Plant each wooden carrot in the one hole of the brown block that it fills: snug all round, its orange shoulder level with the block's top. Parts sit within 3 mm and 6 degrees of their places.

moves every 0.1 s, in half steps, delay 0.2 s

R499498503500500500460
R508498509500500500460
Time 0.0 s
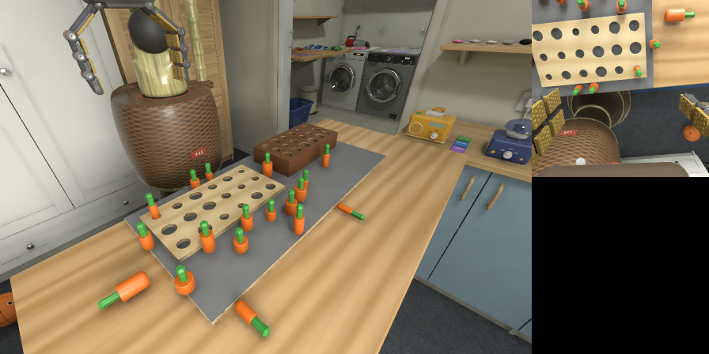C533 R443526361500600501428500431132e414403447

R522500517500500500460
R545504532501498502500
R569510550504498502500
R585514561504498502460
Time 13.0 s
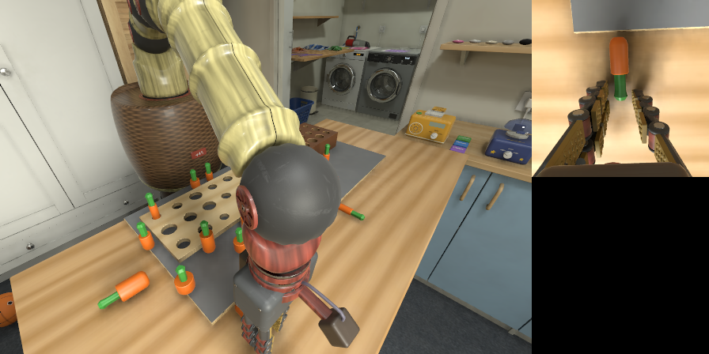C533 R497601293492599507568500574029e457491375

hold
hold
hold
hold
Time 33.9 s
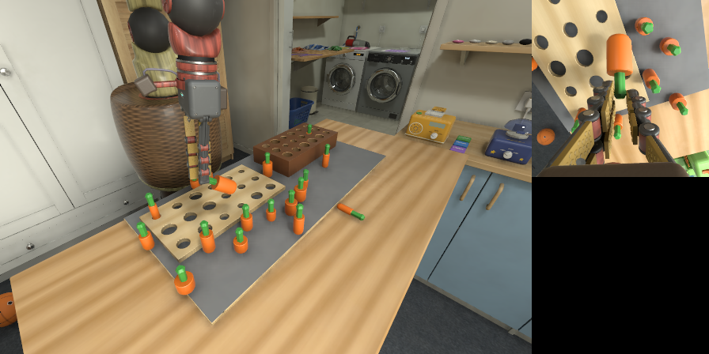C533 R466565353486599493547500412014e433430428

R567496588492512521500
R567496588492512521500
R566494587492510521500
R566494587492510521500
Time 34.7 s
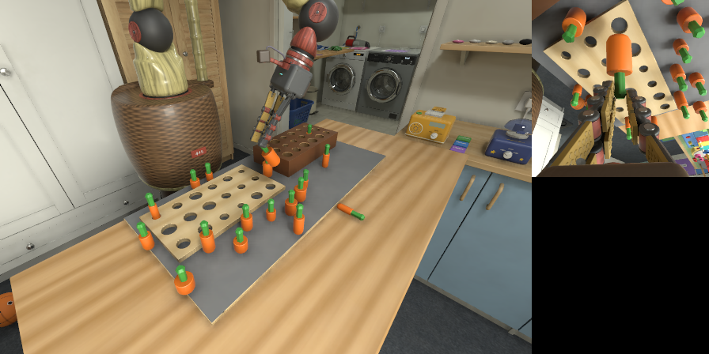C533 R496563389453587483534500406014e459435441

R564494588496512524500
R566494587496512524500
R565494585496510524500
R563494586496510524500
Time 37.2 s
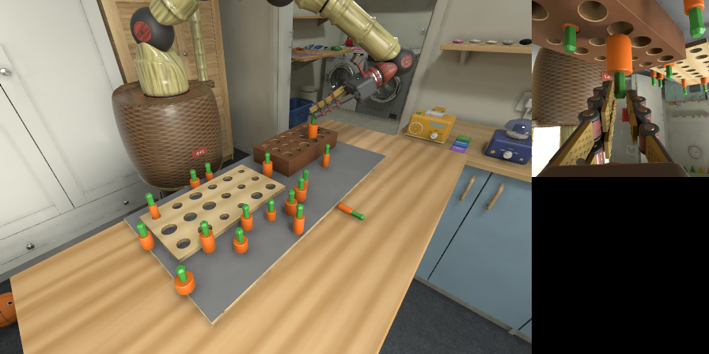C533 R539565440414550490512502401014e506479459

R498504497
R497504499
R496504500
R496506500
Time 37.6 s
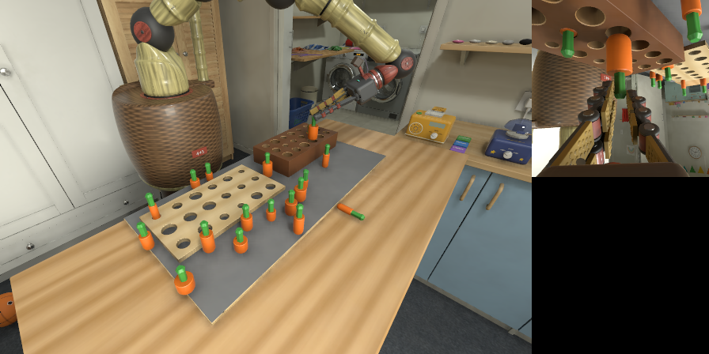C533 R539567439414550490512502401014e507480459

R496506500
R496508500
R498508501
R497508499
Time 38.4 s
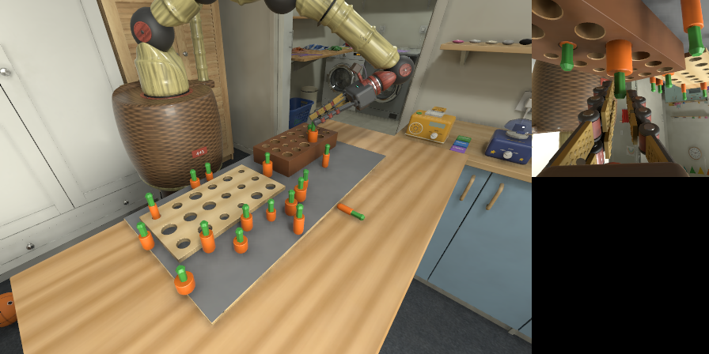C533 R539571439414550490512502401014e508483459

R496508500
R496508500
R496506500
R496506500
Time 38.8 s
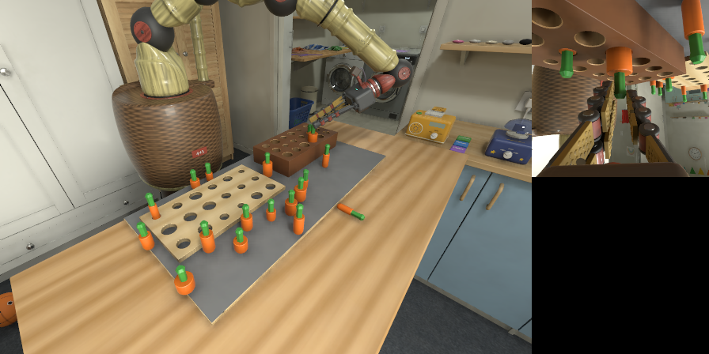C533 R539574439414550490512502401014e508484459

R497506499
R498508501
R496508500
R496508500
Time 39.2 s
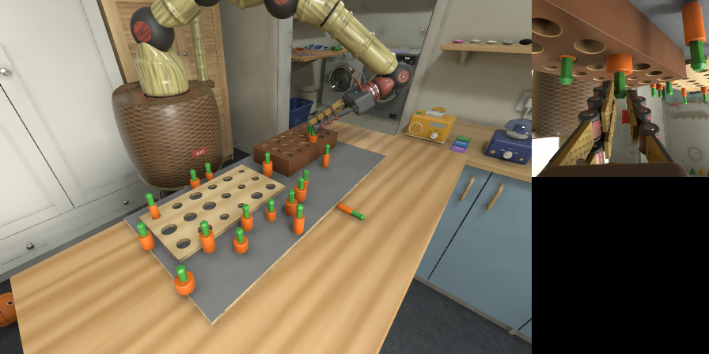C533 R539576439414550490512502401014e508486459

R496506500
R496506500
R497506499
R497506499
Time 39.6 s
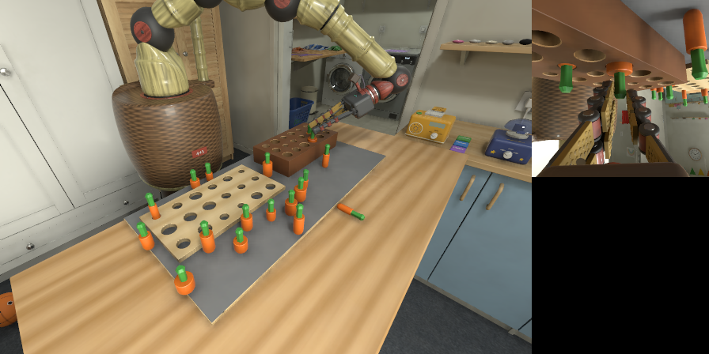C533 R539578439414550490512502401014e509488459

R496506500
R496506500
R496508500
R496508500
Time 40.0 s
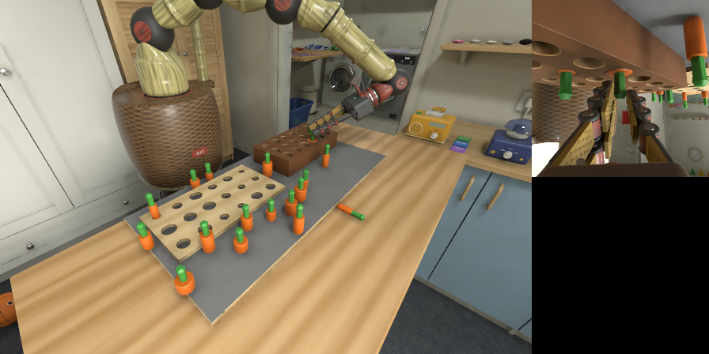C533 R539580439414550490512502401014e509489458

R496496500
hold
hold
hold
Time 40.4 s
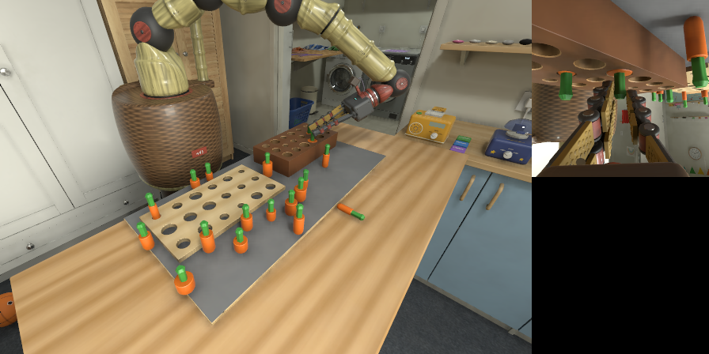C533 R540580439414550490512502401014e509491459

hold
hold
R496496500500500500515
hold
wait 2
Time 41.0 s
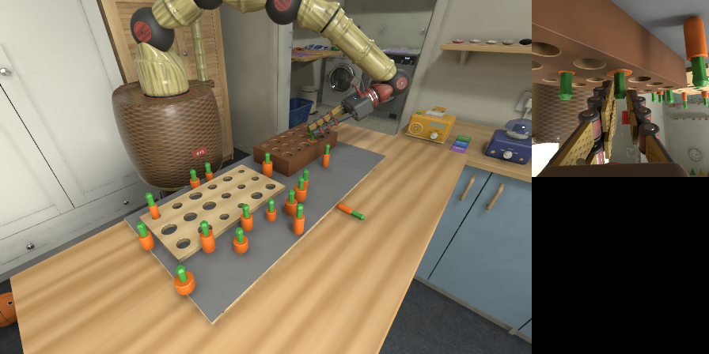C533 R539580439414550490512502401014e509489459

hold
hold
hold
hold
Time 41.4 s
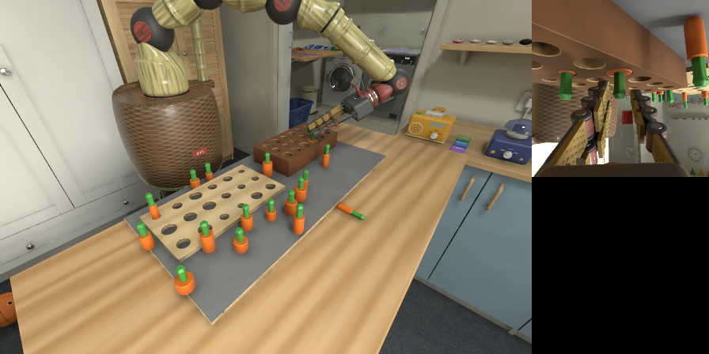C533 R539580439414550490512502401029e509489459

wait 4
R496496500
hold
hold
R496480500501498497500
R496462500501494497500
R499450494501484490500
R501452483503474482500
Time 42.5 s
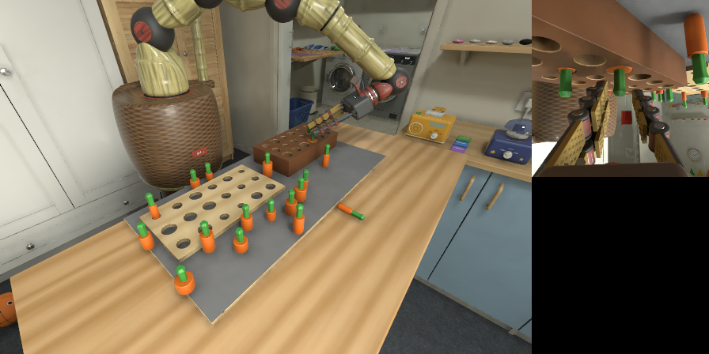C533 R539578439414551490513502401029e509488459

R506456471506468478500
R507466461507466480500
R509480453508466481500
R510490447509466480500
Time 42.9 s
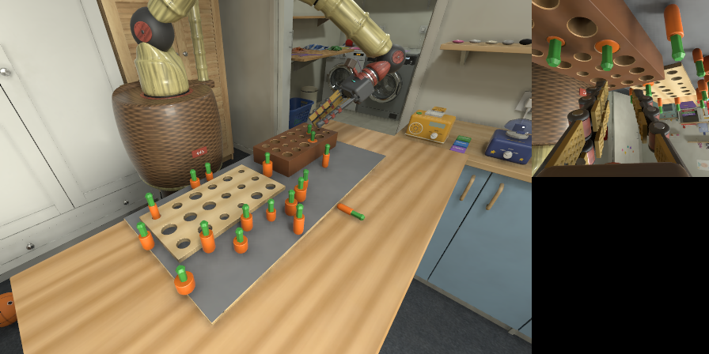C533 R540570435425561476532502405029e503472462

R510496447509466480500
R510500447512466481500
R509504448512466481500
R509506448513466483500
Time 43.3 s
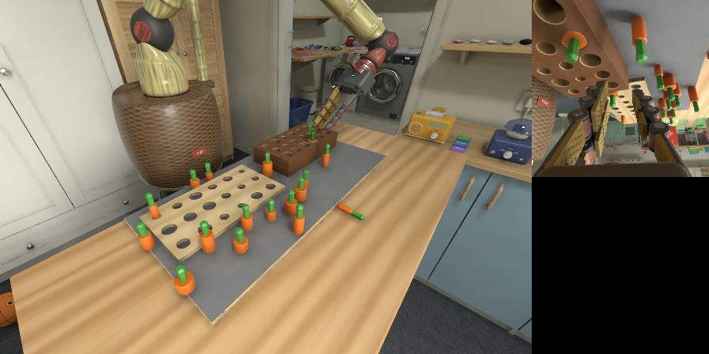C533 R542569424441572464554502416029e496460461

R510508450513466483500
R510510450514468485500
R510510450515468486500
R510510450517466485500
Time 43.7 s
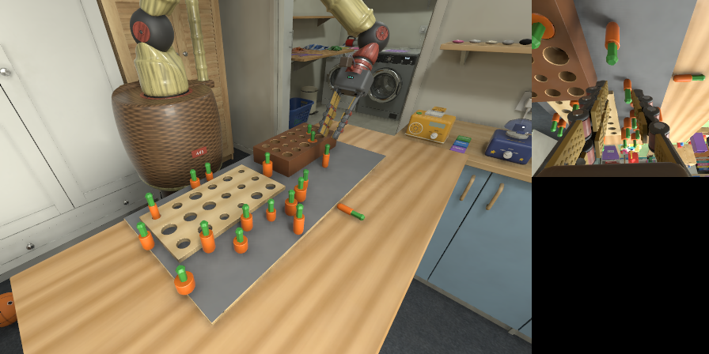C533 R545571412460582459573501432029e489452458

R510510450518466487500
R508508451518466487500
R508510451517466490500
R508510451518466491500
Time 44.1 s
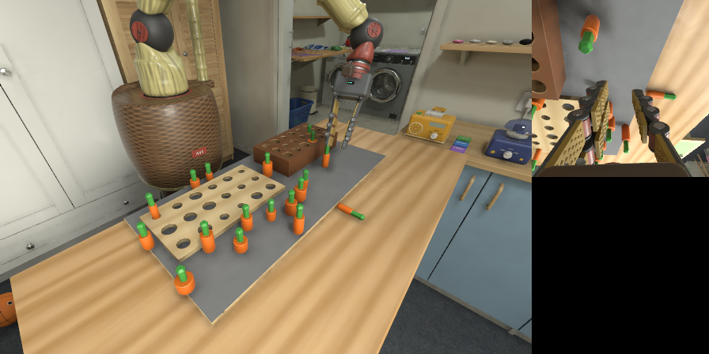C533 R547574402478590463587501451029e482447452

R509510453519468493500
R510508450519468493500
R508510451520466495500
R506510452520466495500
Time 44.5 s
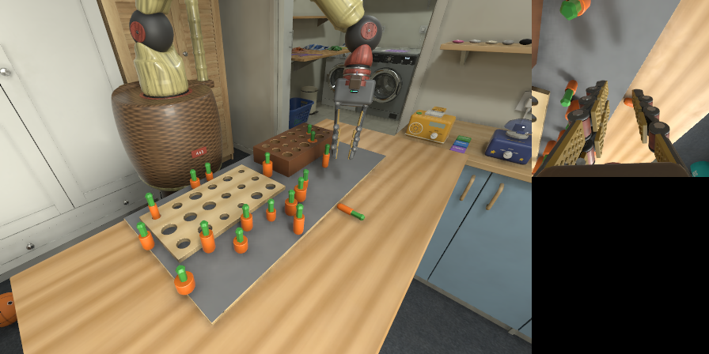C533 R549577392491596472597501474029e478445444

R508510451521466497500
R508510451520466498500
R506512452521466499500
R506512452520466502500
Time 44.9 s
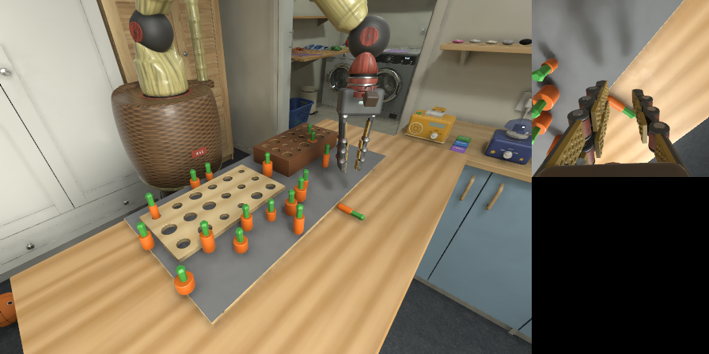C533 R551580381499599486600501498029e477447434

R506512452520466502500
R507512454520466502500
R507512454519466505500
R505514453517466506500
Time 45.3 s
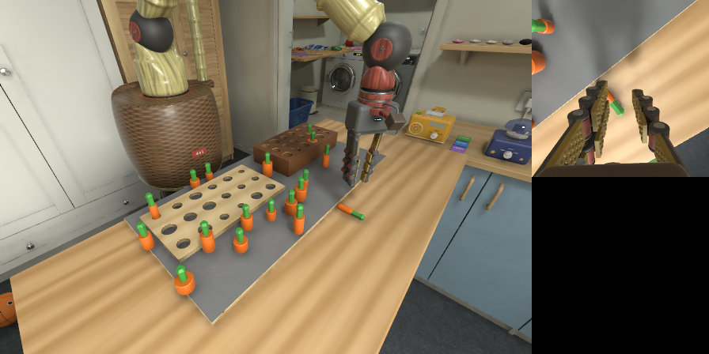C533 R553583371500600501597500523029e480455423

R505518453519466508500
R505520457517468509500
R502524468513474506500
R499524482508482505500
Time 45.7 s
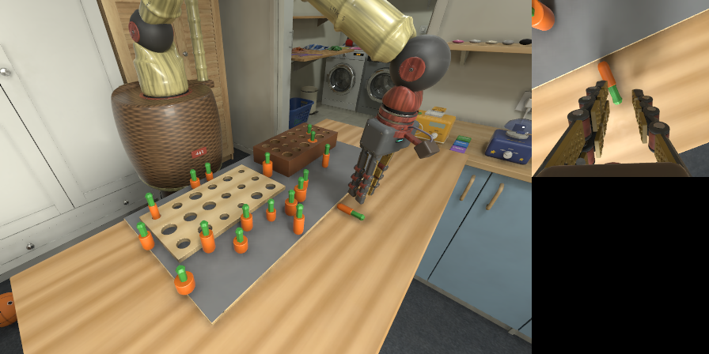C533 R554587362494599513590500543029e484469411

R496512493504492502500
hold
hold
hold
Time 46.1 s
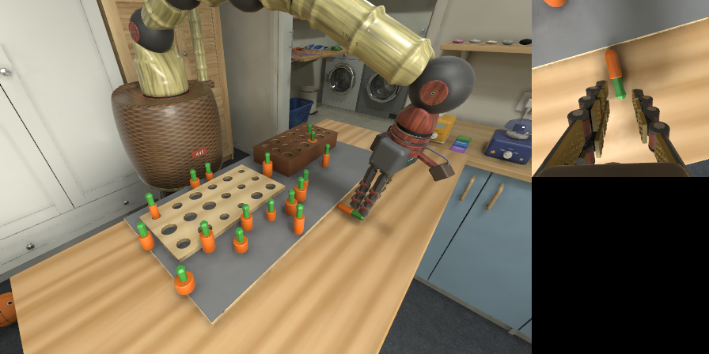C533 R555592357487597519583500556029e488482406

R498498501
R499502498
R499506498
R498508497
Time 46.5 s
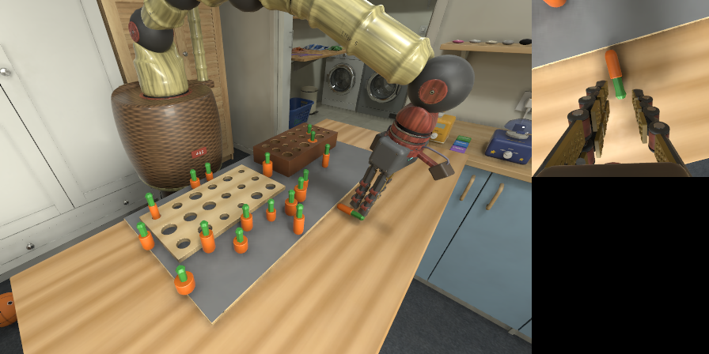C533 R555592357488597519583500555029e488483406

R499508498
R499508498
R499506498
R496506498
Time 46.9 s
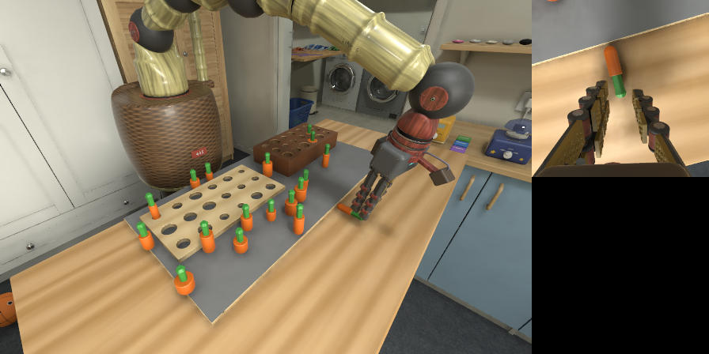C533 R556594356488597519583500555029e488485405

R496506498
R497506499
R498508501
R497508502
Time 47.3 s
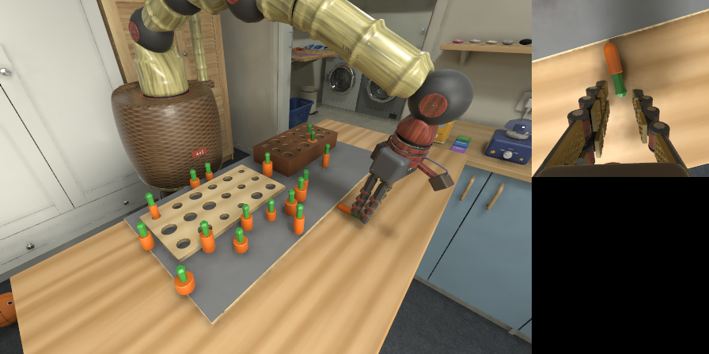C533 R556596356488597519583500555029e488487405

R497508502
R496506500
R496508500
R496508500
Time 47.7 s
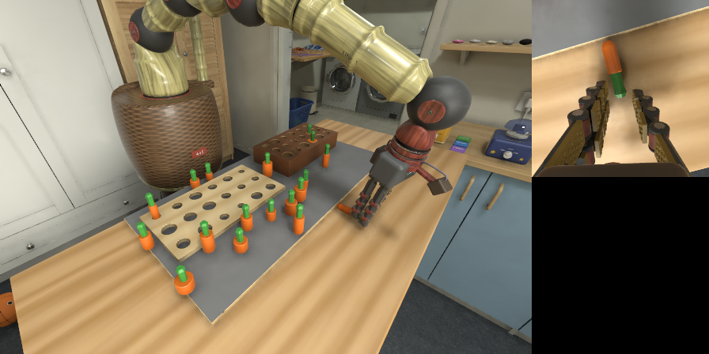C533 R556599356488597519583500555029e489489405

R497508502
R497506502
R497496502
hold
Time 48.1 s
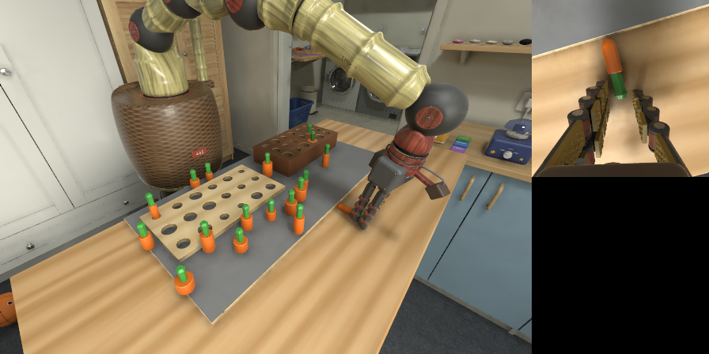C533 R556601356488597519583500555029e489491405

hold
hold
hold
hold
R495496503500498500471
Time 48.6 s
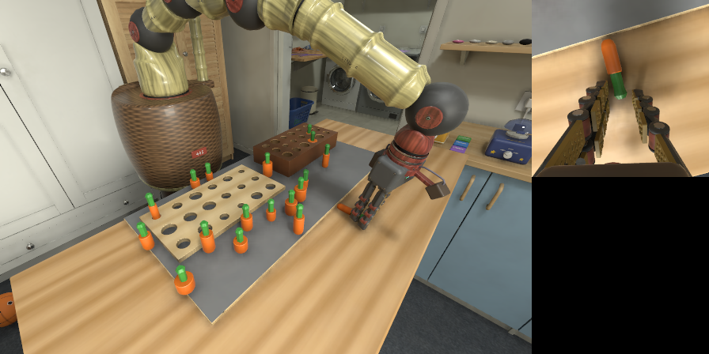C533 R556601356488597519583500555029e489491405

hold
hold
hold
hold
hold
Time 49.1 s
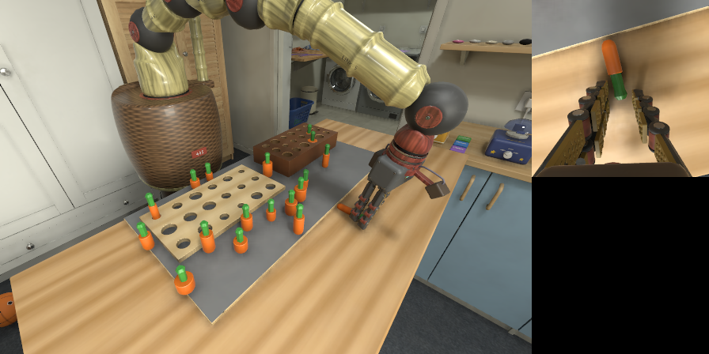C533 R556601356487597519583500556027e489490405

hold
hold
R497478502
R495462503497500499500
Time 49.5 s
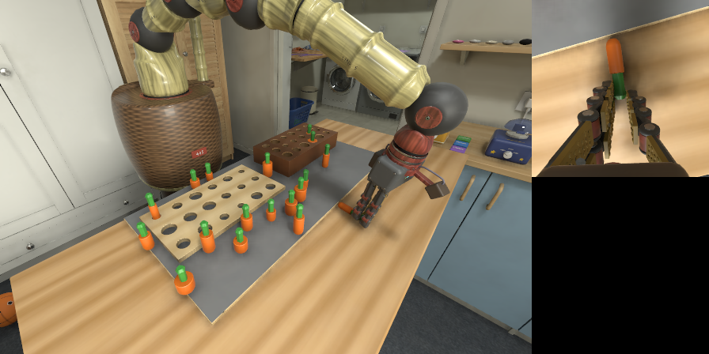C533 R556601356487597519583500556015e489491405

R491452512490506492500
R484456524484510489500
R480456533479512485500
R474458541476514484500
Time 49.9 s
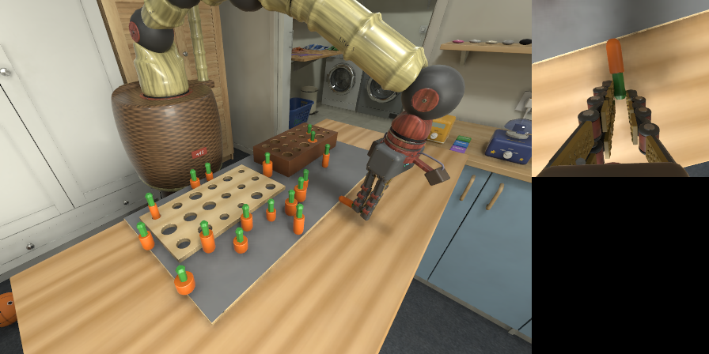C533 R555595358491599515584500554014e487482407

R469462549474516483500
R465464554472518484500
R464466557472518484500
R464468557473518486500
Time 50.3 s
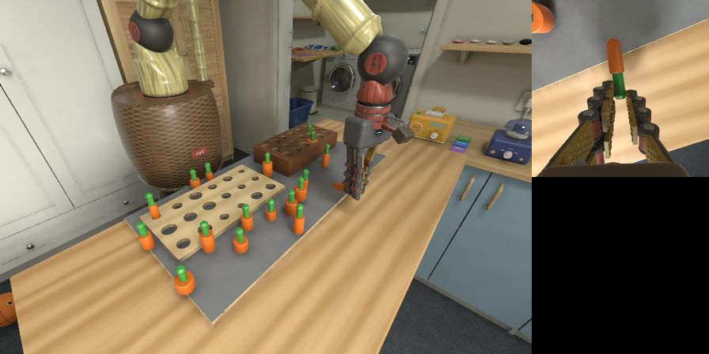C533 R550587367504600496589499545014e479458419

R466472556471518487500
R466472556471518487500
R465472558471518487500
R465472558471518490500
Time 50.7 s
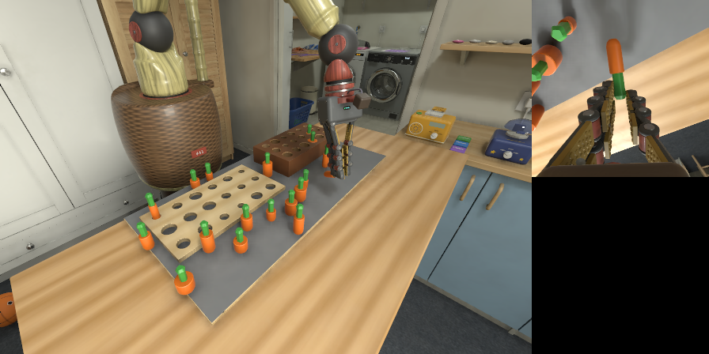C533 R543581379512596474594497533014e470443434

R465472558471518490500
R464472557469520491500
R464472557469520491500
R466472556469520491500
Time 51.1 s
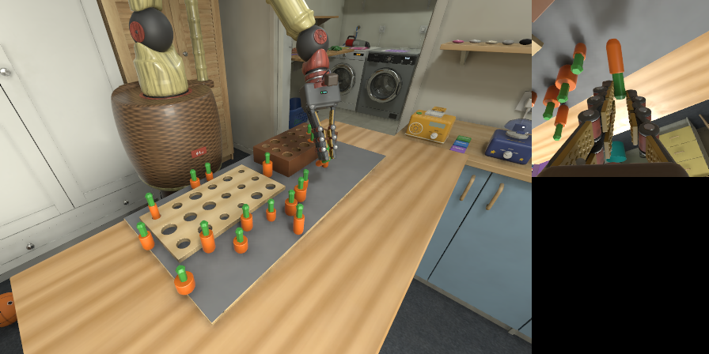C533 R537576392515586452597495522014e459439450

R465472554470520492500
R463472555468520493500
R462472558469520495500
R462472558469520495500
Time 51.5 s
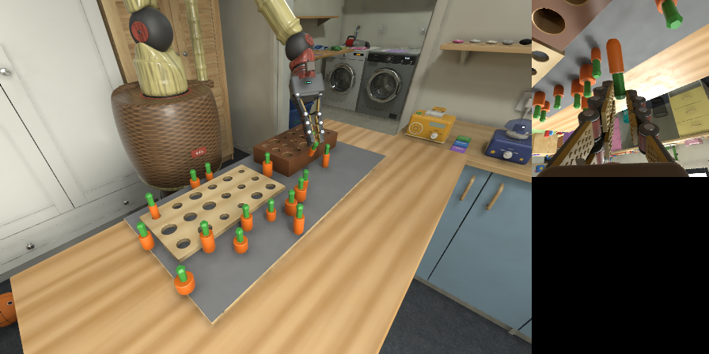C533 R530570404512572432599493510014e452443463

R462472558470522497500
R460476559468522498500
R460478559469522500500
R459484560468522501500
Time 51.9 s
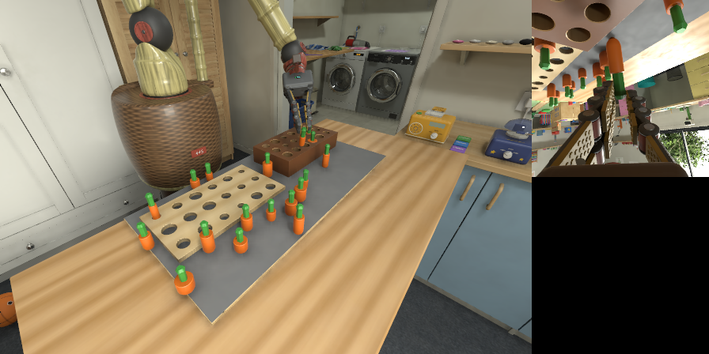C533 R523565416503555416600491498014e452446472

R460492559468522501500
R461508556469522502500
R468520547473522502500
R477530528480518502500
